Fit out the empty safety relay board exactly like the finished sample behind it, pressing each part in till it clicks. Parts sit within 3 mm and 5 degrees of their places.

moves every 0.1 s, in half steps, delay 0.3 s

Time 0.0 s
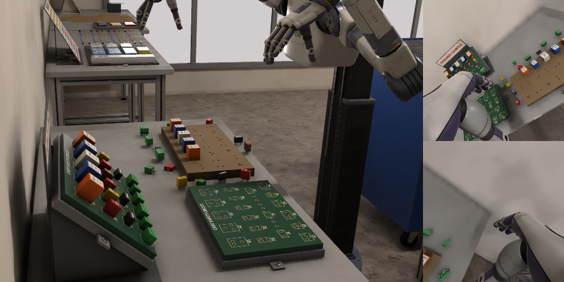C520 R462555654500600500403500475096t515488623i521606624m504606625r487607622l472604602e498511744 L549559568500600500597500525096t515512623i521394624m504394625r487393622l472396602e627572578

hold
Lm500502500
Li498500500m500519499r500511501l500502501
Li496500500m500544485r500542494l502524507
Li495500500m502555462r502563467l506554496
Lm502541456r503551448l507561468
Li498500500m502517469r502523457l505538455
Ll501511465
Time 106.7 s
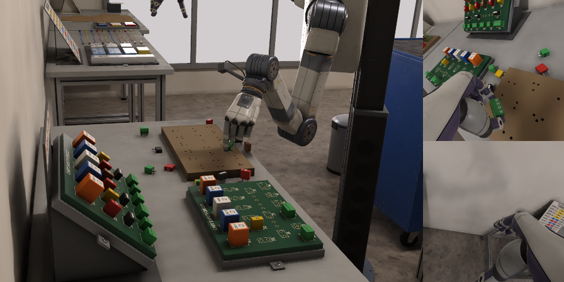C520 R463555733500600500401500517096t515488623i521606624m504606625r487607622l472604602e538513795 L516619571480598507530500595017t515475624i514431625m507455563r490457556l478458551e571628639

L556500400496452537500t500486496r500499500
L548502414494458531500
L537510437495470523500
L523520459496480515500
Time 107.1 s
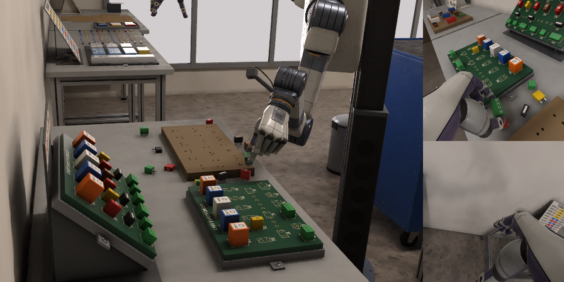C520 R463555733500600500401500517096t515488623i521606624m504606625r487607622l472604602e538513795 L528618549452588499497499600017t515475624i514431625m507455563r490457556l478458551e568628637

L510526479497490508500
L503526492
L500518500
hold
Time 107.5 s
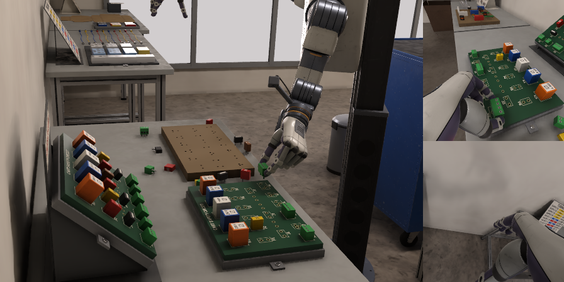C520 R463555733500600500401500517096t515488623i521606624m504606625r487607622l472604602e538513795 L535619535440578485475499597017t514475624i514431625m507455563r490457556l478458551e566627636

hold
hold
L498500500498498498500
L496502500496498498500
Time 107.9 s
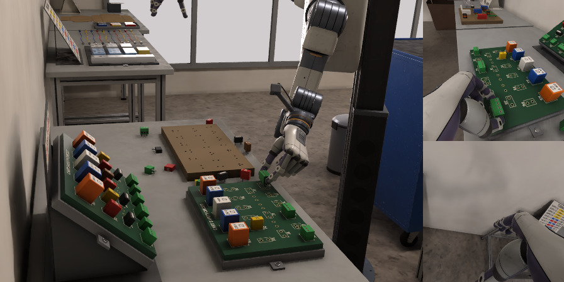C520 R463555733500600500401500517096t515488623i521606624m504606625r487607622l472604602e538513795 L536623534439577483474500596017t514475624i514431625m507455563r490457556l478458551e566627638

L496504500
L498508500
L500510500
L500510500
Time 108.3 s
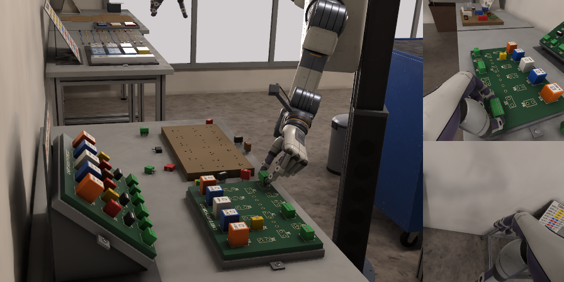C520 R463555733500600500401500517096t515488623i521606624m504606625r487607622l472604602e538513795 L535623534440578482473502596017t514475624i514431625m507455563r490457556l478458551e566627639

L500506500
hold
hold
L500506500
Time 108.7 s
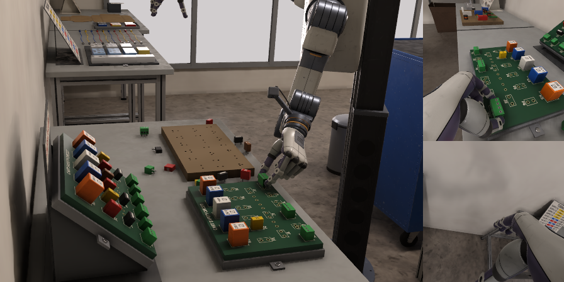C520 R463555733500600500401500517096t515488623i521606624m504606625r487607622l472604602e538513795 L535625534440577481473502596017t514475624i514431625m507455563r490457556l478458551e566627640

L500512500
L500516500
L500512500
L500510500
hold
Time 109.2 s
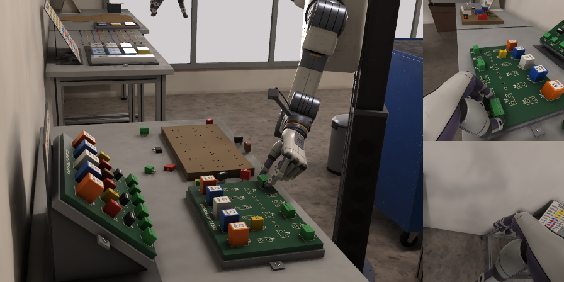C520 R463555733500600500401500517096t515488623i521606624m504606625r487607622l472604602e538513795 L535626534440578482473502596017t514475624i514431625m507455563r490457556l478458551e566627641

hold
L498500500t500488498i503513497
L498494500i502513497
Lt500489498i502512497
L498494500
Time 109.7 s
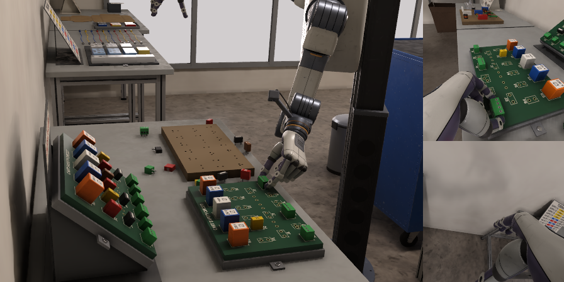C520 R463555733500600500401500517096t515488623i521606624m504606625r487607622l472604602e538513795 L536627534439577481473502596017t515475624i515431625m507455563r490457556l478458551e567627641

Lt501490498i502511497
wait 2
Lt501495499i501506499
L500498500t501500500i500500501
Lt500502500i500498500
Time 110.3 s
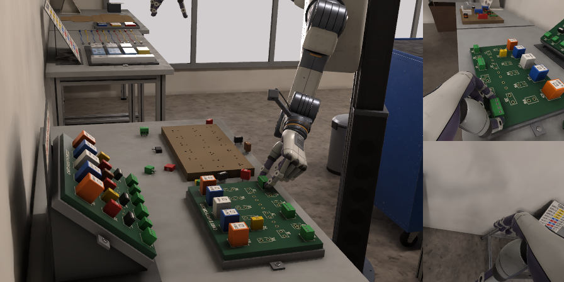C520 R463555732500600500401500517096t515488623i521606624m504606625r487607622l472604602e538513795 L535626534440578482473501596018t514476624i515431626m507455563r490457556l478458551e566627641

L500500500t500504500i500496500
Lt500504500i500496499
Lm500500501r500501501l500500501
Lt501502500m500501505r500502503l501502503
Lm500500506r501503505l500501503
L500500500m500500506r500501506l501502505
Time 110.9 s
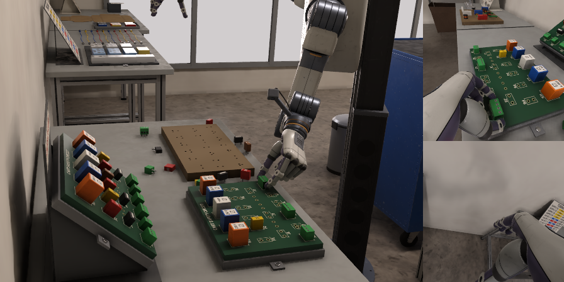C520 R463555733500600500401500517096t515488623i521606624m504606625r487607622l472604602e538513795 L535626534439577481473502596024t513480624i515426625m507455563r490457556l478458551e566627641

L500498500t501500500m500500505r500501505l500500503
L500494500m500501505r500501503l500500503
L500488500r500500502l500500502
L500478500r500500502
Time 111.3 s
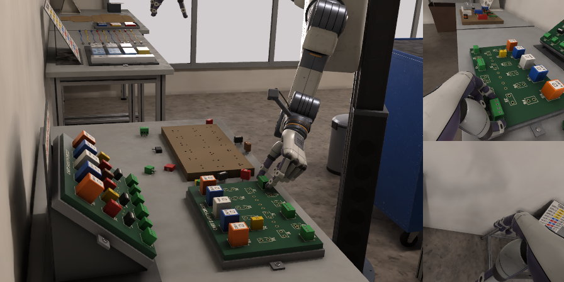C520 R463555733500600500401500517096t515488623i521606624m504606625r487607622l472604602e538513795 L535626534440577481473502596025t514481624i515425625m507455569r490460561l478460555e566627641

L500470500
L500472500l501500501
Lr500500501
hold
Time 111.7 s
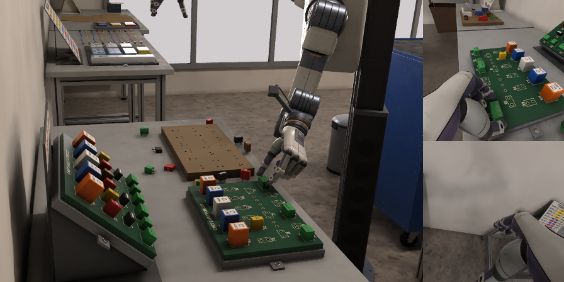C520 R463555733500600500401500517096t515488623i521606624m504606625r487607622l472604602e538513795 L535623534440577481473502596025t515481624i515425625m507456574r490460565l478460558e566627640

Ll500501501
hold
L500498500t500495500i500504500
L498486504502504498500
L495476509503508492500i500505500
L486476520504520479500t500496500i500504500
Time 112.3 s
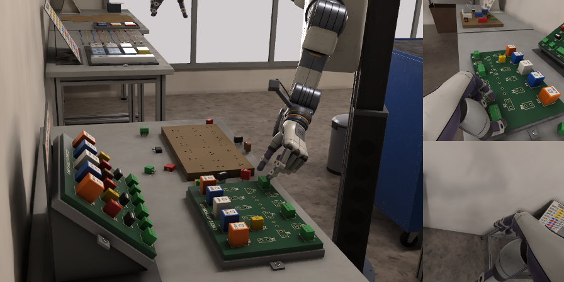C520 R463555733500600500401500517096t515488623i521606624m504606625r487607622l472604602e538513795 L535620534440577481473502596025t515481624i515425625m507456574r490460566l479461560e565627638

L480486531506532467500t500496500i500504500
L473492544505544457500t500499500i500502500
L470494548504548453500t500496499i500505499r500500499l500500499
L470498550500550452500t500498500i500503500r500499500l501500500
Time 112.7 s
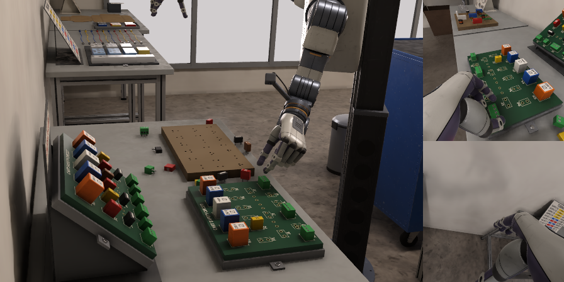C520 R463555733500600500401500517096t515488623i521606624m504606625r487607622l472604602e538513795 L534617537445583488481502598016t515475624i515431625m507456574r490460566l479461560e565627634

L470502550496546452500t500497499i500503499r500500499l500500499
L471510546495542456500t500493499i501506499m500500497r500499498l500499498
L475516541493538463500t500499500i500501500m499500500r499500500l500499500
L482524532493530473500t500497500i500504500m500500499r500500499l500500499
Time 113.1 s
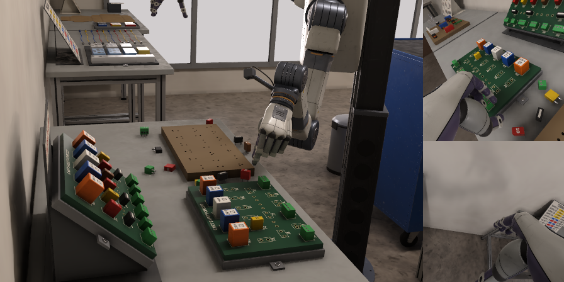C520 R463555733500600500401500517096t515488623i521606624m504606625r487607622l472604602e538513795 L529617547472596502513502599011t515471624i515435625m507456574r490460566l479461559e571627625

L485528526493524479500t500504501i500497501m500500502r500500502l500500501
L492528517497514488500i500497501r500500501
L497524506e519502506
L500516502500502500500
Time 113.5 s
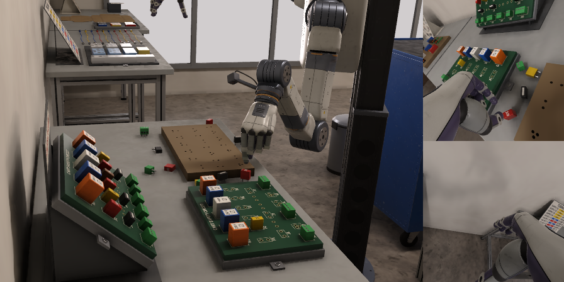C520 R463555733500600500401500517096t515488623i521606624m504606625r487607622l472604602e538513795 L526620554496600501536501593006t515468624i515438625m506456573r490460565l478461558e577627622

hold
hold
hold
L500508500500498500500
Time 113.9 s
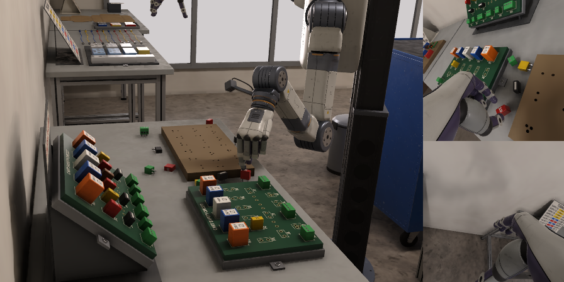C520 R463555733500600500401500517096t515488623i521606624m504606625r487607622l472604602e538513795 L525624556500600500540500592011t515471624i516435626m506456574r490460566l478460559e581628623

L500518498500496500500
L500526498
L500526500
L500520500
L500514500
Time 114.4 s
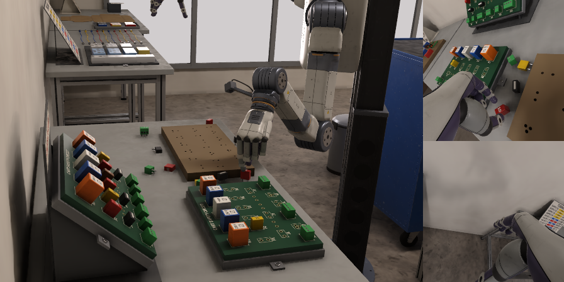C520 R463555733500600500401500517096t515488623i521606624m504606625r487607622l472604602e538513795 L525626556500600500539500592011t515471624i516435626m506456574r490460566l478460559e581628624

hold
hold
hold
Lt500495500i500505500
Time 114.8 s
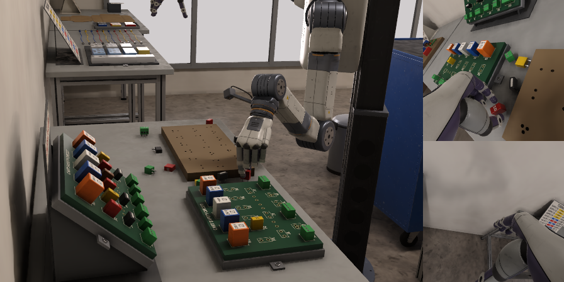C520 R463555733500600500401500517096t515488623i521606624m504606625r487607622l472604602e538513795 L525630556500600500539500592011t515471624i516435626m506456574r490460566l478460559e583628626

hold
Lt500495500i500506500
Lt500496500i501506500
Lt500496500i501506500
Lt500498499i501504498
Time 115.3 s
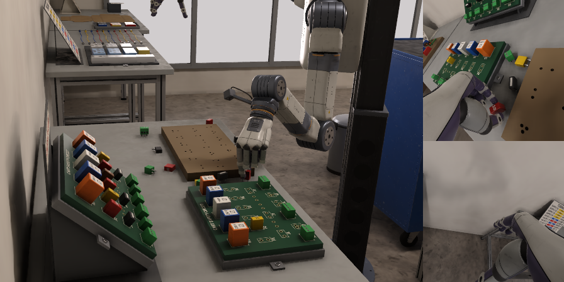C520 R463555733500600500401500517096t515488623i521606624m504606625r487607622l472604602e538513795 L525630556500600500539500592006t515468624i516438626m506456574r490460566l478460559e583628626

Lt500492497i501508496m500500498r500500498l501500499
Lt501487495i502513495m500500497r500500497l501500497
L500500500t502485495i502513495m500500497
L500492500m500500497r500500497
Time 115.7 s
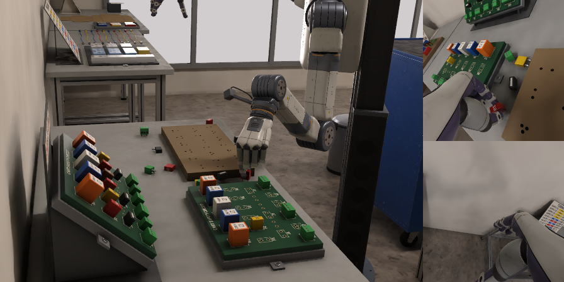C520 R463555733500600500401500517096t515488623i521606624m504606625r487607622l472604602e538513795 L525630556500600500539500592002t515466625i516441627m506456574r490460566l478460559e583628626

L500482500t502487496m500500497r500500497l501500498
L500466496m500500497l500500498
L501452488500496500500m500500497r500500497l500500498
L499438460500488500500m500500497l500500498
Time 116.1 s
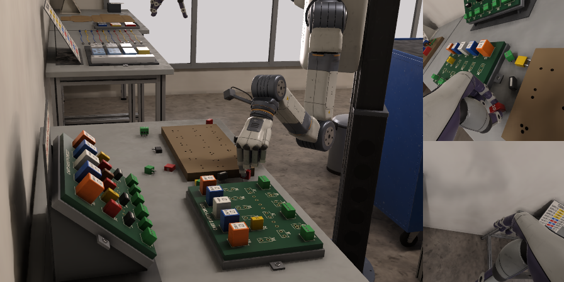C520 R463555733500600500401500517096t515488623i521606624m504606625r487607622l472604602e538513795 L525630556500600500539500592001t515465624i516442625m507456571r490460563l479460556e583628626

L498434432500478500500m500500497r500499497l500499498
L496446400500470500500
L496464382500464500500m500500497r500499498l500499498
L495484372500460500500
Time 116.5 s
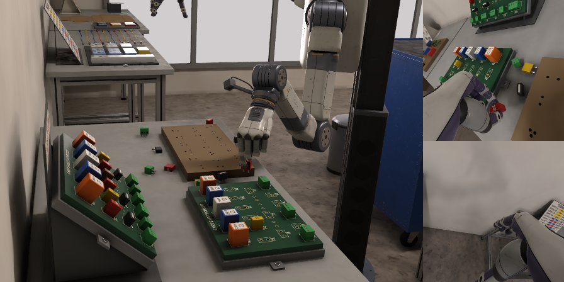C520 R463555733500600500401500517096t515488623i521606624m504606625r487607622l472604602e538513795 L525621553500600499536501593001t515465624i516443625m507456567r490460559l479460554e578627620

L494494370500458500500e457454425
L496500368498458500500m500499499r500499499l500499499e461450426
L497502371498460500500e465446430
L496508384498464500500
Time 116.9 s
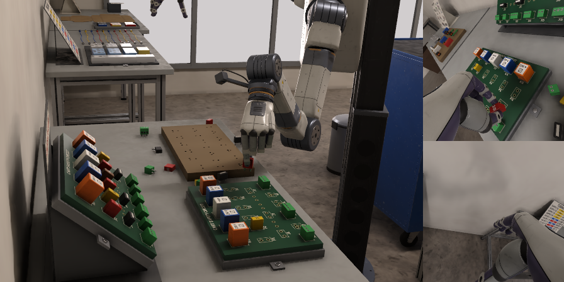C520 R463555733500600500401500517096t515488623i521606624m504606625r487607622l472604602e538513795 L524613532500600500514500599001t515465624i516443625m507456563r490459557l478459551e566620604

L496514400498468500500r499498499
L496524420498474500500
L497530440498482500500
L498532466498490498500
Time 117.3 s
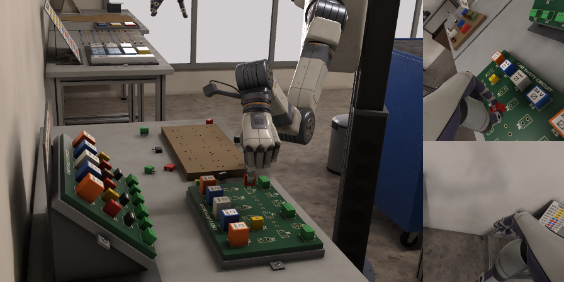C520 R463555733500600500401500517096t515488623i521606624m504606625r487607622l472604602e538513795 L524614507500600501487499599001t515465624i516443625m507455562r490458556l478458551e559609590

L498528484
L498518496498498500500
L500508500
hold
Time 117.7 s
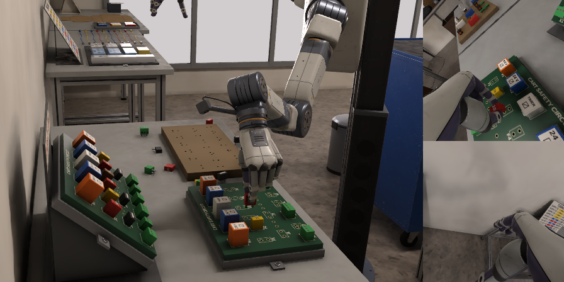C520 R463555733500600500401500517096t515488623i521606624m504606625r487607622l472604602e538513795 L523618495500600501474499597002t515465624i516443625m507455562r490457555l478458550e556603584

hold
hold
L500504500498496500500t503486496i502512496
L500508500498490498500
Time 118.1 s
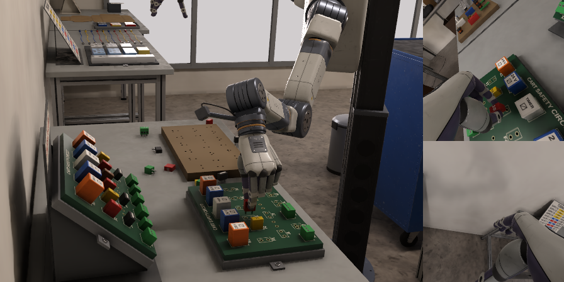C520 R463555733500600500401500517096t515488623i521606624m504606625r487607622l472604602e538513795 L523621494500600500473500596002t515465624i516443625m507455562r490457555l478458550e556603585

L500512500
L498510500
L500512500
L500512500
hold
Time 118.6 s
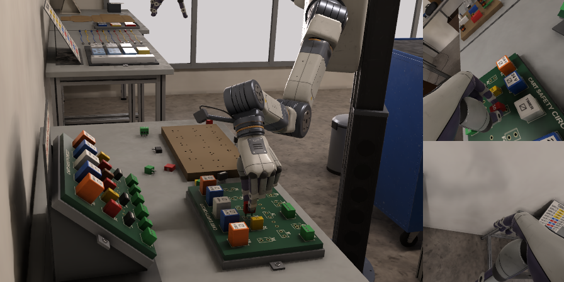C520 R463555733500600500401500517096t515488623i521606624m504606625r487607622l472604602e538513795 L523622494500600499469501595001t516464624i517442626m507455562r490457555l478458550e555604585

L500510500502500500500
hold
hold
hold
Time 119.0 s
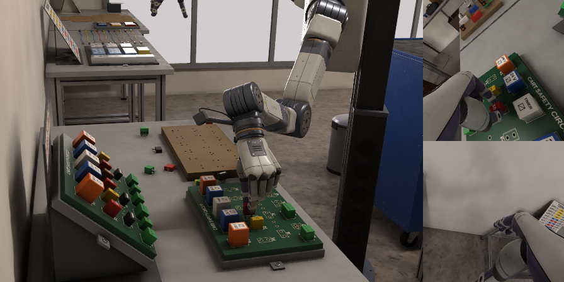C520 R463555733500600500401500517096t515488623i521606624m504606625r487607622l472604602e538513795 L523623494500600498469502595001t516464624i517442626m507455562r490457555l478458550e555604586

L500504500
L500498500
L500494500
L500490500
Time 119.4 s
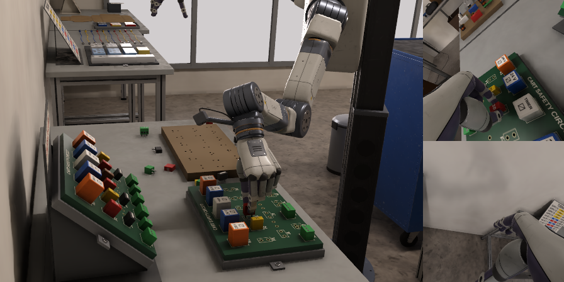C520 R463555733500600500401500517096t515488623i521606624m504606625r487607622l472604602e538513795 L523623494500600499469501595001t516464624i517442626m507455562r490457555l478458550e555604586

L502490500
L502492500
hold
hold
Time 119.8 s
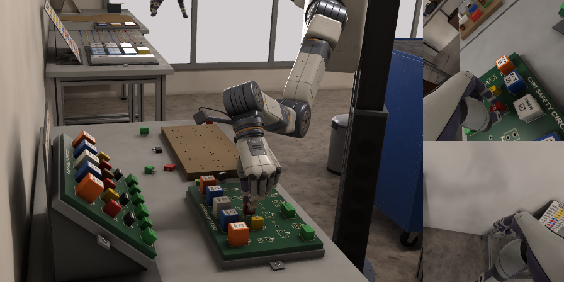C520 R463555732500600500401500517096t515488623i521606624m504606625r487607622l472604602e538513795 L523622494500600499469501595001t516464624i517442626m507455562r490457555l478458550e555604585

hold
L498502502498502500500
L498504504496504500500
L500508504
L500510500
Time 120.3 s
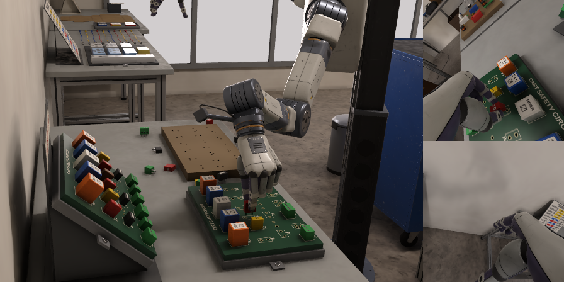C520 R463555733500600500401500517096t515488623i521606624m504606625r487607622l472604602e538513795 L523621494500600499469501595001t516464624i517442626m507455562r490457555l478458550e555603585

L500510498
L500512500
L500510500
hold
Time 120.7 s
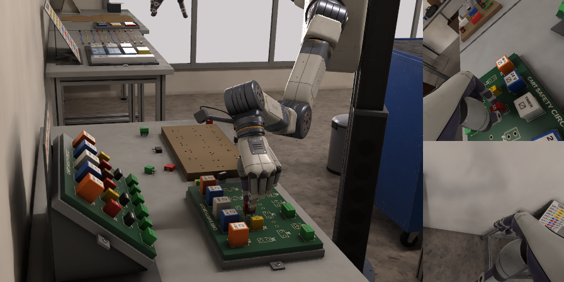C520 R463555733500600500401500517096t515488623i521606624m504606625r487607622l472604602e538513795 L523622495500600498471502596001t516464624i517442626m507455562r490457555l478458550e556605586

hold
hold
L500502500
L500498502
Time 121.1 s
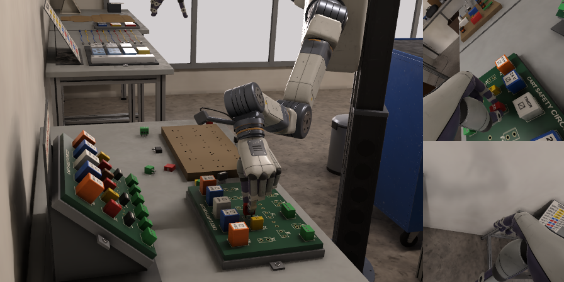C520 R463555733500600500401500517096t515488623i521606624m504606625r487607622l472604602e538513795 L523623494500600497471503596001t516464624i517442626m507455562r490457555l478458550e556605586

L500492500
L500490500
L500488500
hold
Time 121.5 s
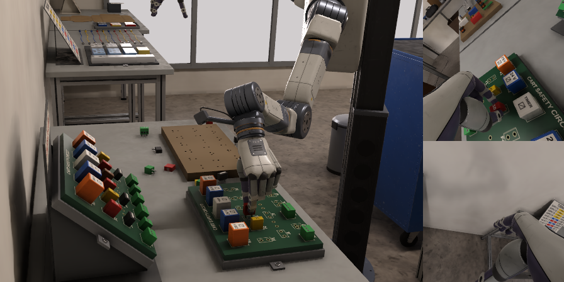C520 R463555733500600500401500517096t515488623i521606624m504606625r487607622l472604602e538513795 L523623494500600497471502596001t516464624i517442626m507455562r490457555l478458550e556605586

hold
hold
L500502500498502498500
L500504500498504496500
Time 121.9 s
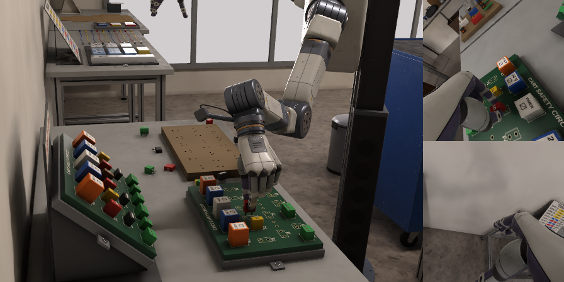C520 R463555733500600500401500517096t515488623i521606624m504606625r487607622l472604602e538513795 L523621495500600498471502596001t516464624i517442626m507455562r490457555l478458550e556604586

L500506500
L500508500
L500512500
L500514500
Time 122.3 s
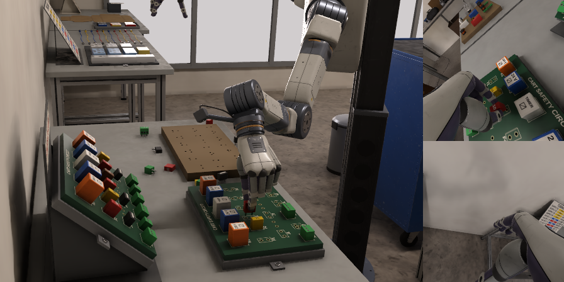C520 R463555733500600500401500517096t515488623i521606624m504606625r487607622l472604602e538513795 L523621494501600497472504596001t516464624i517442626m507455562r490457555l478458550e556605586

hold
hold
hold
L500512500t503485494i502516494
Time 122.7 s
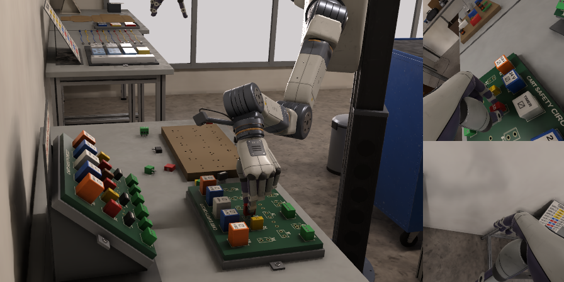C520 R463555733500600500401500517096t515488623i521606624m504606625r487607622l472604602e538513795 L523623494502600497473504596001t516464624i517442626m507455562r490457555l478458550e556605586

L500520500t503480492i503521491
L500528500
L500534500i503522491
L500532500
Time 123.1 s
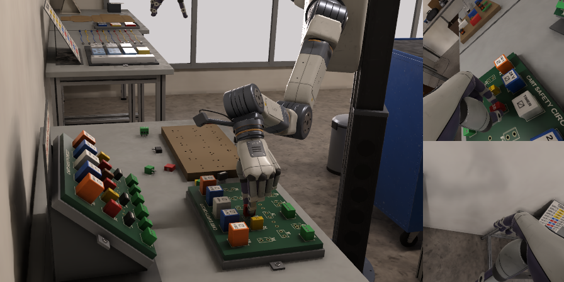C520 R463555733500600500401500517096t515488623i521606624m504606625r487607622l472604602e538513795 L523624494502600496473504596001t517464624i517442626m507455562r490457555l478458550e556605587

hold
Li504521491
hold
hold
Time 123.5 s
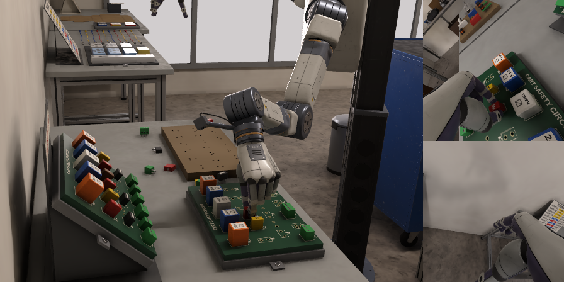C520 R463555733500600500401500517096t515488623i521606624m504606625r487607622l472604602e538513795 L523625494501600495473505596000t516464624i516442625m507455562r490457555l478458550e557606587

L500508500t503483494i503518493
L500496500t502486495i502515494
L500494500t502488496i502514495
Lt502489496i502512496
Li502511496
Lt502490497
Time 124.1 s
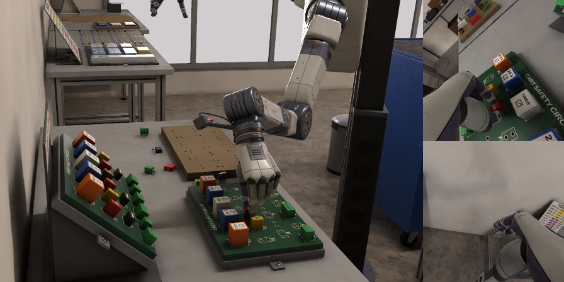C520 R463556733500600500401500517096t515488623i521606624m504606625r487607622l472604602e538513795 L523625494502600496473504596001t516464624i516442625m507455562r490457555l478458550e557606587

Li501510496
Lt501495499i501505499
L500498500t500499500i500500501
Lt500502500i500498500
Lt500504499i499496499
Lt500508500i499491499m500500502r500501502l500501501
